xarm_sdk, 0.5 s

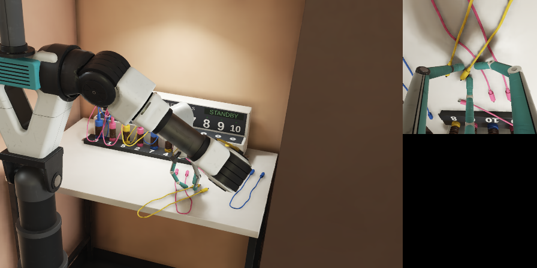R 437 -336 13, 15 -17 -97, 66 75 -3, 26, tips 0 -20 200, 18 7 197, -18 10 200. Base. Camera -886 -646 864, 88 19 -43, 25 -97 8
arm.set_servo_cartesian([437.2, -336.1, 13.4, -178.4, 12.9, 139.3])
arm.set_gripper_position(128)
arm.move_thumb(0.0, -19.9, 199.8)
arm.move_index(17.7, 6.6, 197.2)
arm.move_middle(-17.5, 9.6, 199.9)
base.move(0.0, 0.0, 0.0)

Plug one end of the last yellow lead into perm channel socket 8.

arm.set_servo_cartesian([437.5, -339.1, -2.4, -177.9, 14.8, 138.9])
arm.set_gripper_position(94)
arm.move_thumb(0.0, -11.6, 200.0)
arm.move_index(21.2, 12.3, 199.9)
arm.move_middle(-8.8, 4.5, 199.9)
base.move(0.0, 0.1, 0.0)
